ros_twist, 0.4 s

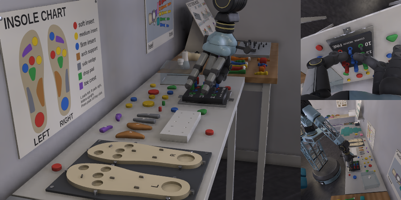R 764 -238 853, 13 6 -99, -3 100 6, 13, tips 0 -20 158, 30 121 160, 0 16 160, -30 121 160. Base. Camera 154 814 1210, 61 -72 -32, -77 -64 -3

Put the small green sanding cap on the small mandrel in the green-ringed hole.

twist: {linear: {x: 0.017, y: 0.024, z: 0.040}, angular: {x: -0.01, y: 0.01, z: -0.05}}
gripper: {position: 0.015}
thumb: {thumb_x: 0.000, thumb_y: 0.000, thumb_z: 0.000}
index: {index_x: 0.000, index_y: 0.002, index_z: -0.002}
middle: {middle_x: 0.000, middle_y: 0.000, middle_z: 0.000}
ring: {ring_x: 0.000, ring_y: 0.005, ring_z: -0.003}
cmd_vel: {linear: {x: 0.000, y: 0.000}, angular: {z: 0.000}}
